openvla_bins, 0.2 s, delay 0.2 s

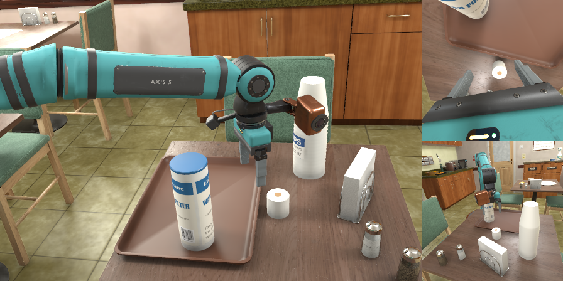R 96 67 982, 7 87 48, -28 -45 85, 92. Camera 1438, -8 -87 -49

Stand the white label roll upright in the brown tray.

142 138 140 127 131 129 213
